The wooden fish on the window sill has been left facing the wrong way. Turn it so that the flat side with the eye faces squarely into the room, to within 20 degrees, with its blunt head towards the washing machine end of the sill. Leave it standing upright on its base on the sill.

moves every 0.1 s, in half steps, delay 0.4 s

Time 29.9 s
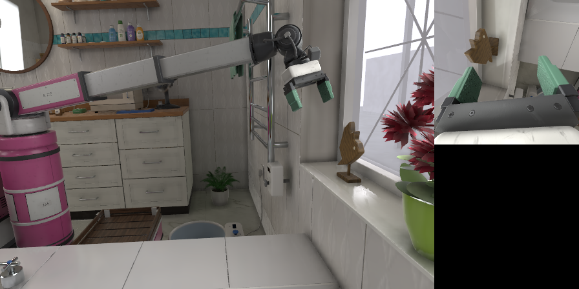C512 R564513437530591472408520466092e525473458

hold
hold
hold
hold
hold
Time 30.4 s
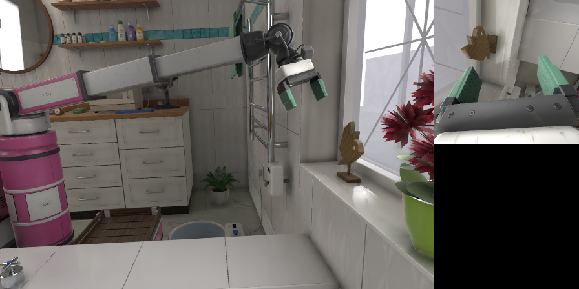C512 R562512437532591473409522465092e523472457

hold
hold
hold
hold
hold
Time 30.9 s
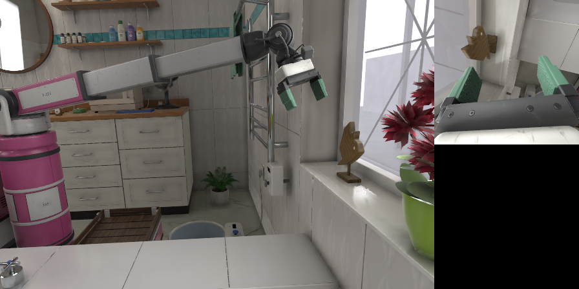C512 R562512437532591473409522465092e523472457

done
